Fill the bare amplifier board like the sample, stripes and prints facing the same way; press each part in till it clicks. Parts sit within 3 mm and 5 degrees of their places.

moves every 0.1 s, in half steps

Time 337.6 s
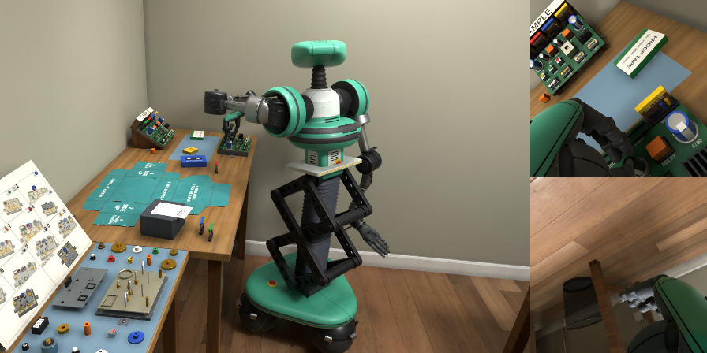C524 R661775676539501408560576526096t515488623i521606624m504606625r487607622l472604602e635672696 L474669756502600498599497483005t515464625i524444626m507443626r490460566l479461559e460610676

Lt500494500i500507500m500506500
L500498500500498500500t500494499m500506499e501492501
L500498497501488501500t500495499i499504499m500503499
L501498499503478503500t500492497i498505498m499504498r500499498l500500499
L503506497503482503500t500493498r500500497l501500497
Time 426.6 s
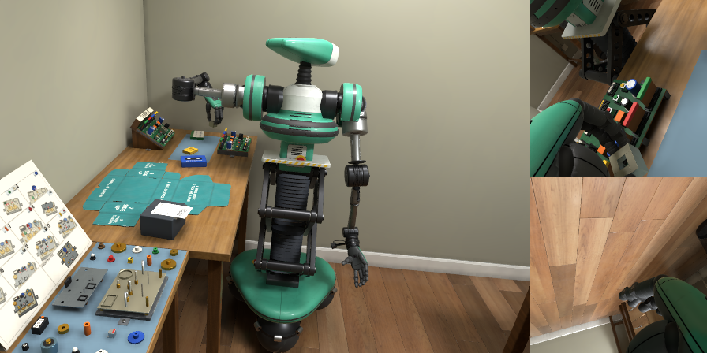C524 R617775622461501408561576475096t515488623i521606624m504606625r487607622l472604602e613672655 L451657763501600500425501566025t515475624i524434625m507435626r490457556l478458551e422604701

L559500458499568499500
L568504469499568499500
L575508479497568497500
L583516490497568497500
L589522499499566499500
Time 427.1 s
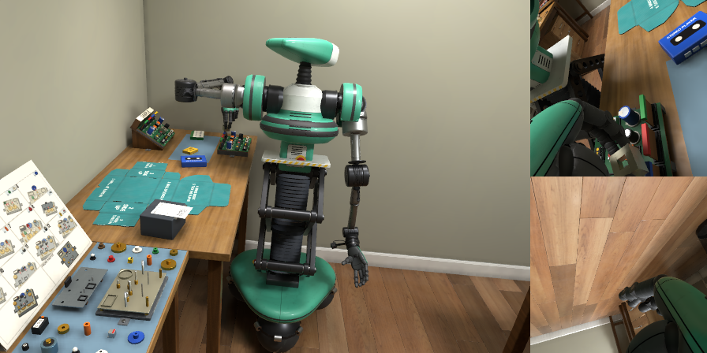C524 R617775622461501408561576475096t515488623i521606624m504606625r487607622l472604602e613672655 L469660756501600499474502597025t515475624i524434625m507435626r490457556l478458551e423608710

L588528506500560497500
L579534511500552497500e531530582
L558538510500536497500
L537534508500522500500
L516522504i499506499m500506498
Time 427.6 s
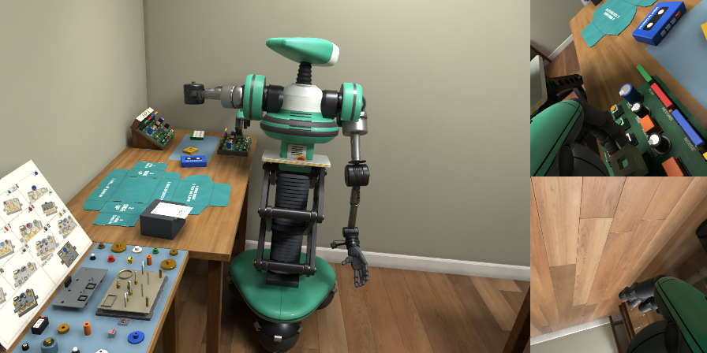C524 R617775622461501408561576475096t515488623i521606624m504606625r487607622l472604602e613672655 L484668758502600498508502600025t515475624i524434625m507435626r490457556l478458551e430615727

L504508501
L500502500501500499500
hold
hold
L500506497
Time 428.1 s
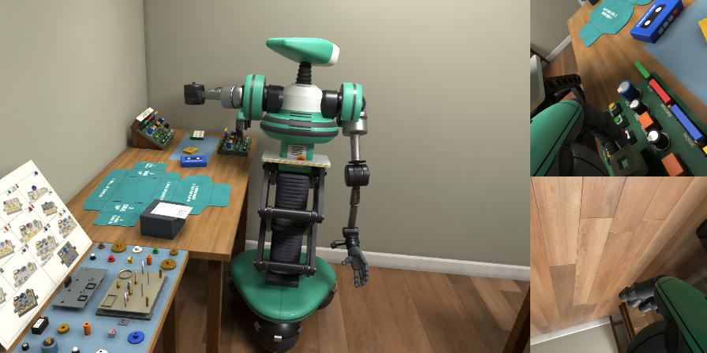C524 R617775622461501408561576475096t515488623i521606624m504606625r487607622l472604602e613672655 L485669759502600498509501600025t515475624i524434626m507435626r490457556l478458551e430616728

L500514494
L497522494499498499500
L499524499
L500520500
L500512500
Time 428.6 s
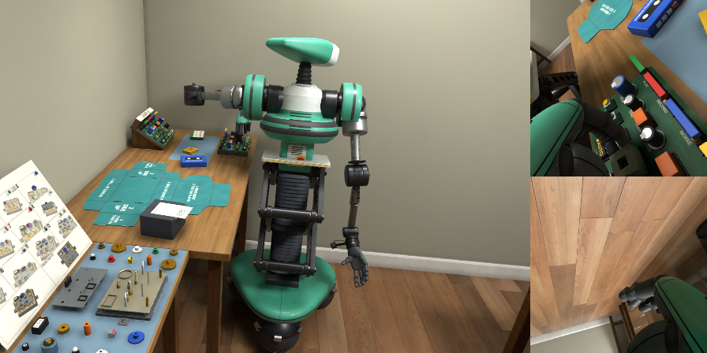C524 R617775622461501408561576475096t515488623i521606624m504606625r487607622l472604602e613672655 L484674758503600498508502600025t515475624i524434626m507435626r490457556l478458551e430617727

L500506500503496500500
hold
L500500500500502500500
L500500500500508500500
hold
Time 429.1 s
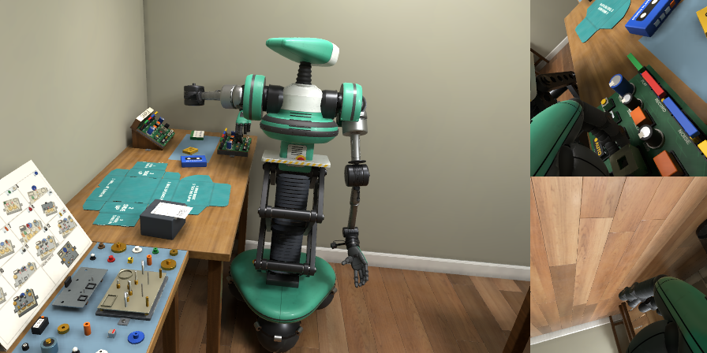C524 R617775622461501408561576475096t515488623i521606624m504606625r487607622l472604602e613672655 L484674758503600499509501600025t515475624i524434626m507435626r490457556l478458551e430617727

L500500500500500500500
hold
hold
L500500500500498500500t501491498i499504498m499505498
Lt500497500i500502500m500502500
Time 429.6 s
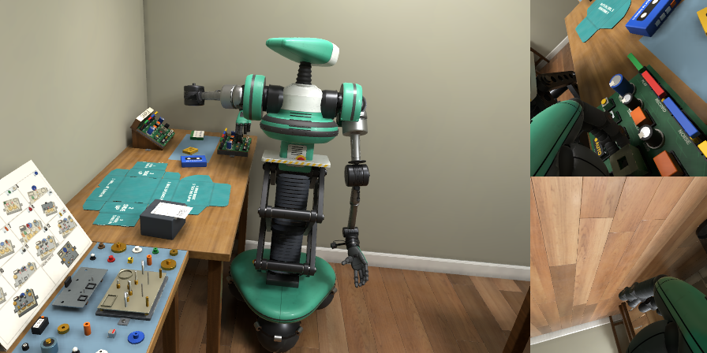C524 R617775622461501408561576475096t515488623i521606624m504606625r487607622l472604602e613672655 L484674758503600498508501600026t515475624i523434625m507435626r490457556l478458551e430617727

Lt500501500i500499500m500499500
Lt500501500i500499500
Lt500501500i500498500m500498500
Lt500502500i500497500m500497500
Lt500506500i500493500m500493500r500501501l500501501
Lt500504500r500500503l500501504
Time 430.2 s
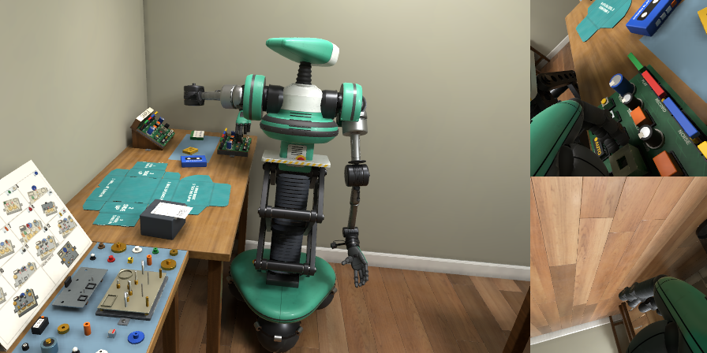C524 R617775622461501408561576475096t515488623i521606624m504606625r487607622l472604602e613672655 L484674758503600498508501600037t515480624i524428626m507428626r490457557l478459552e430617727

Lt500501500r500501504l500501503
Li500499500r500503505l501501505
Lr500502505l501501504
L500490500m499500499r500501505l501501504
L501482499
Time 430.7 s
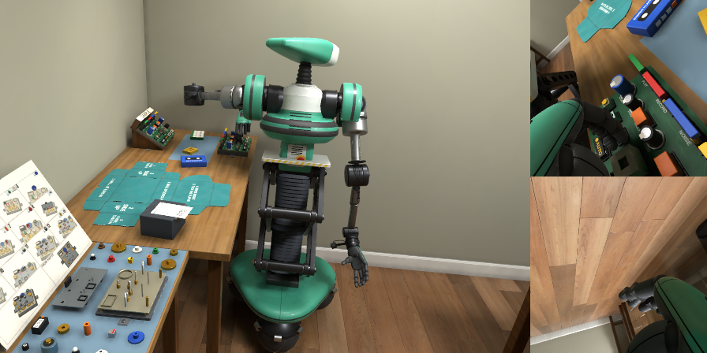C524 R617775622461501408561576475096t515488623i521606624m504606625r487607622l472604602e613672655 L484673758503600498508501600039t515480624i524426625m506426625r490460564l479461559e430617727

L501478499r500500502
L500482500l500500501
L499488501r500500501
hold
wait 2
Lt500495500i500505500m500504500
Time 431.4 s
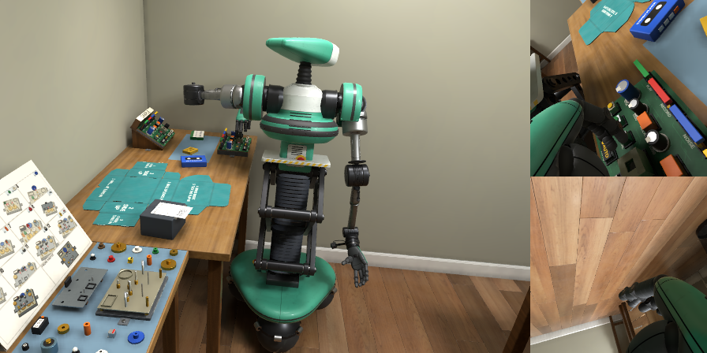C524 R617775622461501408561576475096t515488623i521606624m504606625r487607622l472604602e613672655 L484670758503600498508501600039t515480624i524426625m506426625r490460566l479461560e430616727

hold
Lt500495500i500505500m500504500
Lt500495500i500506500m500504500
Lt500496500i500505500m500504500
Lt500495500i500506500m500504500
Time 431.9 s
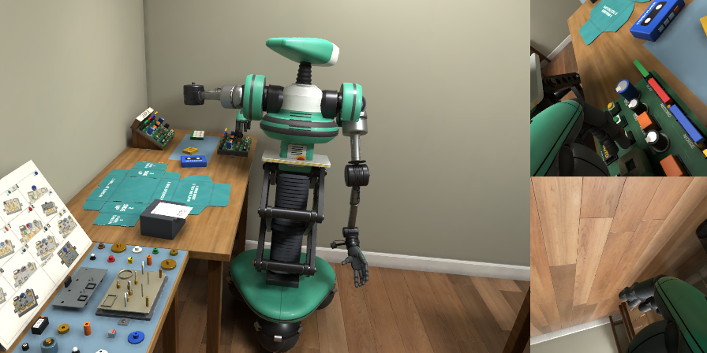C524 R617775622461501408561576475096t515488623i521606624m504606625r487607622l472604602e613672655 L484670758503600498508501600025t515473624i524434626m506432625r490460566l479461560e430616727

Lt500495500i500506500m500504500
Lt500496500i500506500m500504500
Lt500495500i500506500m500504500
Lt500495500i500506500m500504500
Lt500495500i500506500m500504500
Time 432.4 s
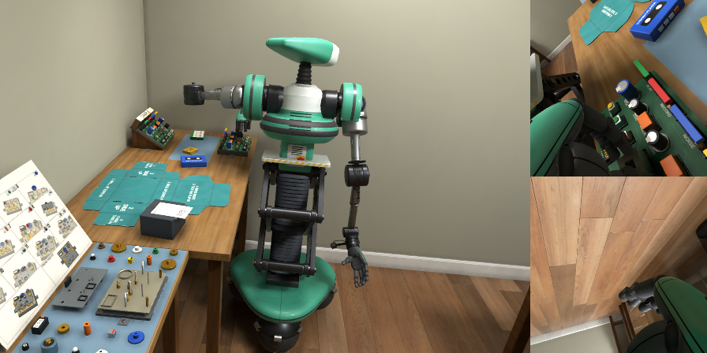C524 R617775622461501408561576475096t515488623i521606624m504606625r487607622l472604602e613672655 L484670758503600498508501600009t515465625i524444626m506439625r490460566l479461560e430616727

Lt500495500i500506500m500504501
Lt500495500m500504500
Lt500495500m500505500
L501500501501500501500t500496500m500506500
L503500503503498503500m500505500
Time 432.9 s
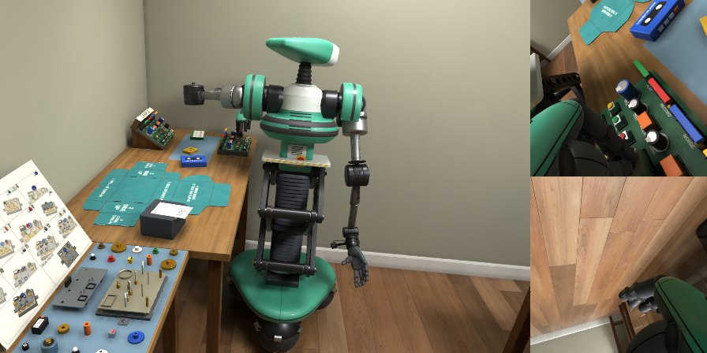C524 R617775622461501408561576475096t515488623i521606624m504606625r487607622l472604602e613672655 L484670758503600498508501600000t515459625i524449626m506445626r490460566l479461560e430616727

L503504503504496504500t500495499i499503499m500501499l500500499
L501508501t501493497m500501498r500500498
L500514500t501494498r500500497l501500497
L500518500t501496499m500501500
L500526500t501492497i499505498m500503499r500499498
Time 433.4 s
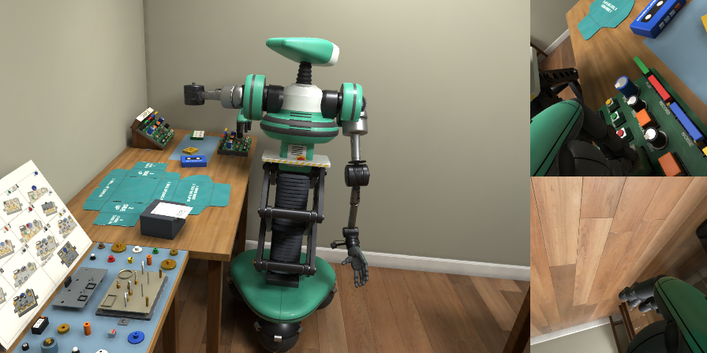C524 R617775622461501408561576475096t515488623i521606624m504606625r487607622l472604602e613672655 L485671758500600501506499600000t515457624i524449626m506447625r490460563l479461557e430616727

L500532500t501488496i498506498m500504498r500500497l500500498
L499534499t501489496r500500497l500500498
Lr500500497l501499498
L500524500t501490497i499505498m500502499r500500497l501499498
L500508500
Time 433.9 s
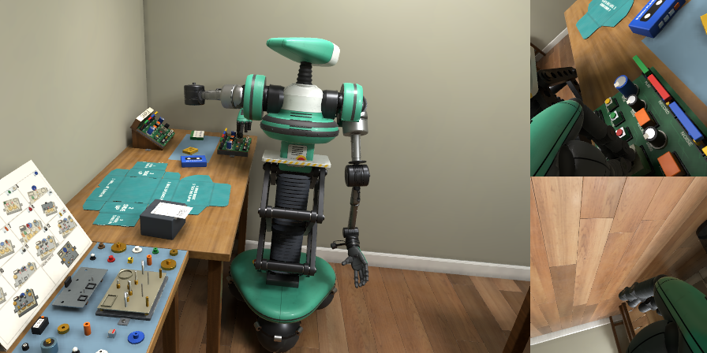C524 R617775622461501408560576475096t515488623i521606624m504606625r487607622l472604602e613672655 L485671759500600502506498600000t515457624i524450626m506448624r490460559l479460554e430616727

L499488499r500499498l500499498
L499470499t501493497i499503498m500502499
L501460499t501493497i499502499m500501499r499498500l500499500
L501464499r499499501l500500501
L500478500t502490497i499503499m499503499
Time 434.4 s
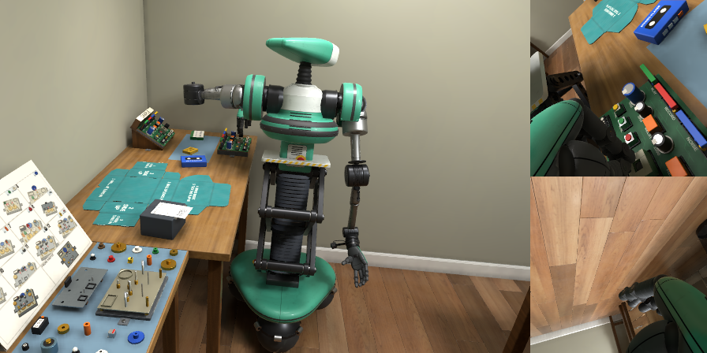C524 R617775622461501408561576475096t515488623i521606624m504606625r487607622l472604602e613672655 L485666758501600501506499600000t514457624i524452625m506448624r490458558l479459553e430615727

L499490501t502488496i499503498r500500499l500500499
Lr500499498
Lt501494498i499501499m500501499r500499498l500499498
Lt501497499i499500500m501500500r500500501l500500501
Lt501497499i500499500r500501503l501501502
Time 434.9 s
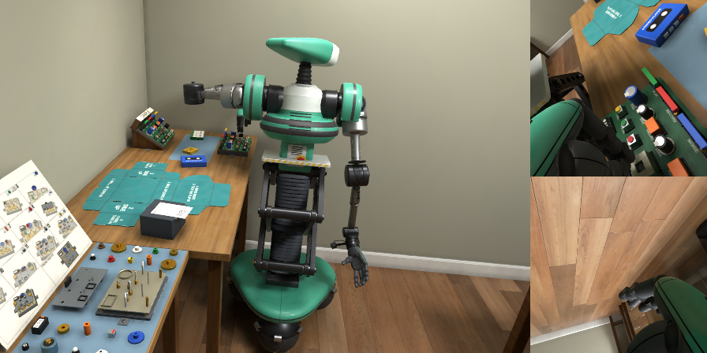C524 R617775622461501408561576475096t515488623i521606624m504606625r487607622l472604602e613672655 L485664758501600501506499600000t514457624i523451625m506448625r490458557l478458552e430615727

Lr500501503l501501503
hold
Lr500500501
hold
Lr500500501
Li501499500
Ll500501501
hold
Lt500497499
Lr500501501
Ll501500501
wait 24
Li501498500
hold
Lt500497498
Lt500498499
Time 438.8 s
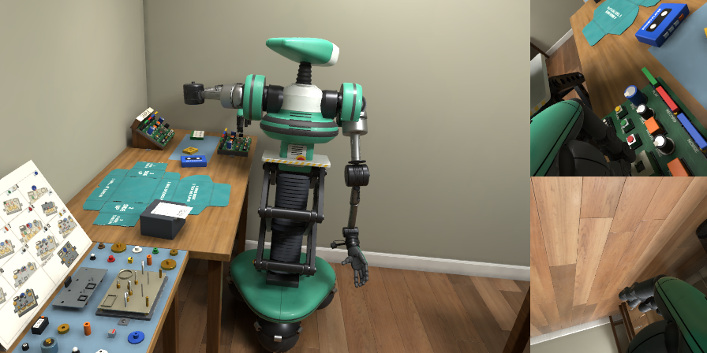C524 R617775622461501408561576475096t515488623i521606624m504606625r487607622l472604602e613672655 L485664758501600500506500600000t514458624i524452625m507448625r490459562l479461557e430615727

Lt500497499i500498500
Lt500496499
L500484500500498500500t500502500i502492502m500495501
L500460500500496500500t499522503i504475504m501478503r500500502l500500501
L500434500500486500500t500543501i504456502m500460501l500500502e493476493
L499418499500472500500t501543499i502457500m499461499r500500502e492464489
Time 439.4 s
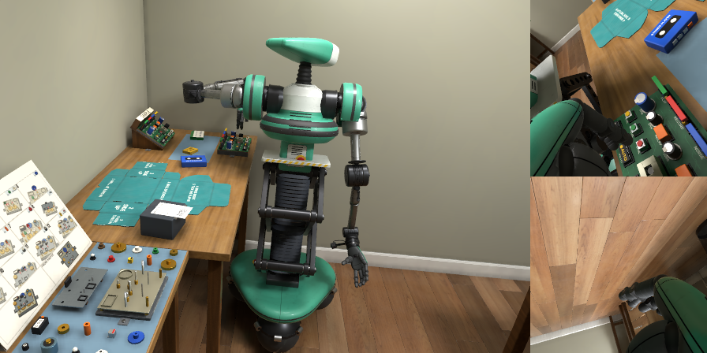C524 R617775622461501408561576475096t515488623i521606624m504606625r487607622l472604602e613672655 L484655758501600501500499600054t514488627i527422629m507417627r490460564l479461558e429613727

L499418499500462500500i498474497r500500502l500500502e489466480
L499428499500460500500i497484496
L499440499500462500500
L496452499500464500500t501500500
L494464497499470499500
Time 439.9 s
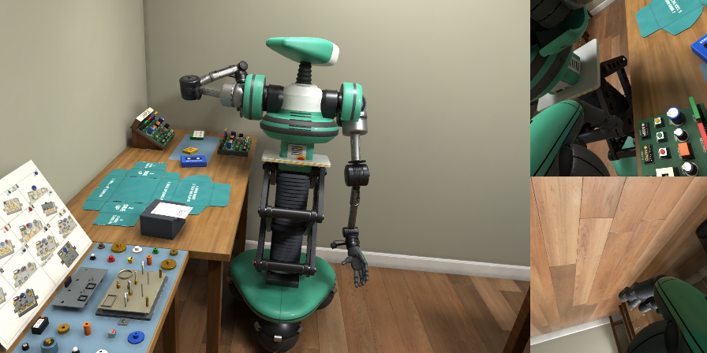C524 R617775622461501408561576475096t515488623i521606624m504606625r487607622l472604602e613672656 L484639758500600501468499595089t515506624i524403627m506401625r490460566l479461559e427607722

L494474497499476499500t500499500
L496486499500486500500i500496498
L496494499500492500500i500496498
Li500496498
hold
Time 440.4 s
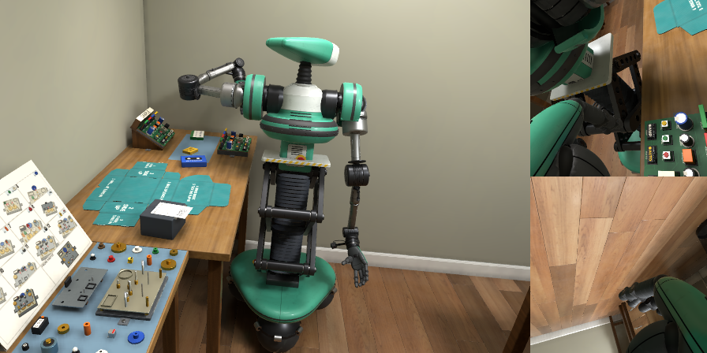C524 R617775622461501408561576475096t515488623i521606624m504606625r487607622l472604602e613672656 L483637757501600500459500591088t515506624i524403627m506401625r490460566l479461559e426606719

hold
hold
hold
hold
hold
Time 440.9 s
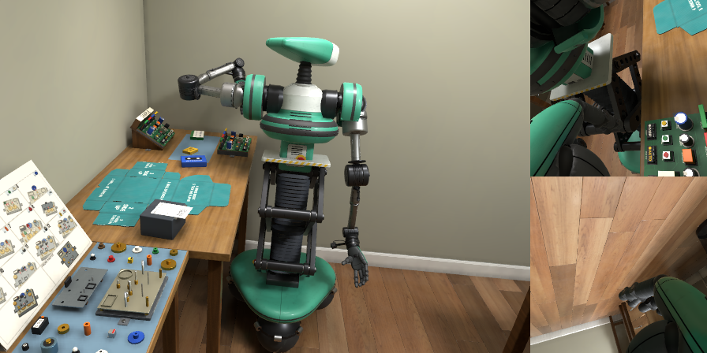C524 R617775622461501408561576475096t515488623i521606624m504606625r487607622l472604602e613672656 L483637757501600500459500591088t515506624i524403627m506401625r490460566l479461559e426606719

hold
hold
hold
hold
hold
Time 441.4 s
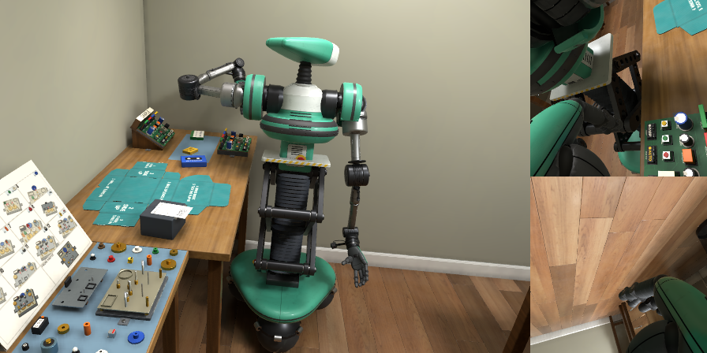C524 R617775622461501408561576475096t515488623i521606624m504606625r487607622l472604602e613672656 L483637757501600500459500591088t515506624i524403627m506401625r490460566l479461559e426606719

done
